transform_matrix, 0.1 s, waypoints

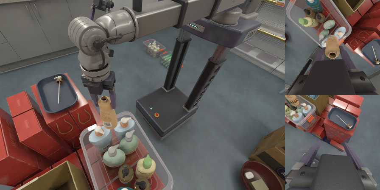R 587 -204 1135, 51 25 -82, 43 -90 0, 80. L 757 234 1092, 0 0 -100, 73 -68 0, 48. Camera 833 512 1473, -42 -49 -77, -81 59 7
right matrix: 0.740 0.434 0.514 0.587 0.356 -0.901 0.248 -0.204 0.570 -0.001 -0.821 1.135; gripper: 0.080
left matrix: 0.683 0.730 -0.003 0.757 0.730 -0.683 0.000 0.234 -0.002 -0.002 -1.000 1.092; gripper: 0.048

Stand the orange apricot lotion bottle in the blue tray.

right matrix: 0.746 0.433 0.506 0.587 0.353 -0.901 0.250 -0.203 0.564 -0.008 -0.826 1.135
left matrix: 0.827 0.562 -0.002 0.786 0.562 -0.827 -0.002 0.162 -0.003 0.000 -1.000 1.093; gripper: 0.038
